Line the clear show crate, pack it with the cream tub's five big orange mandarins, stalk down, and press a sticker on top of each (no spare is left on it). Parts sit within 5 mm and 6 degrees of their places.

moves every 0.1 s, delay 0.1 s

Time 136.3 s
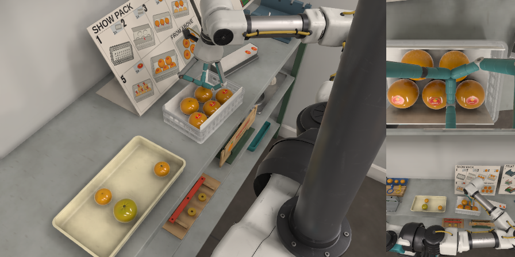C550 R506686445490599509593506537000t500494667i505503667m495503668e604618423

R500510498i497498499m503498498
R500507499
hold
Rt500504498i496498498m504498498
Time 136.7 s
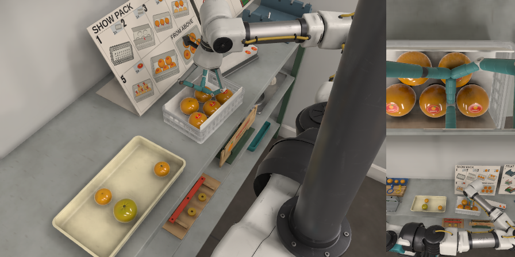C550 R506690444490599509593506537000t500495668i505503667m495503667e604619423

R499501499t500502498i498499499m502499498
R498501500t500498499i502501500m499501499
R497501501t500495500i504502501m496502500
R497501501i505502501m496502501
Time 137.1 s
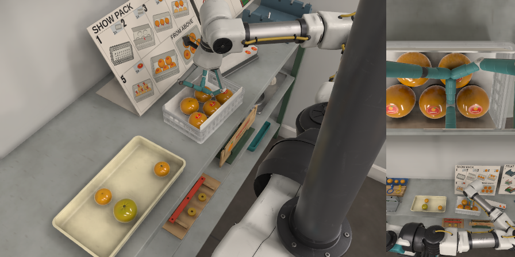C550 R506691445489599509593506537000t500494667i505503666m495503666e604619423

Ri504502502m496502502
Ri503502502m496502503
R499500499t500499500i503502502
Rm497502503
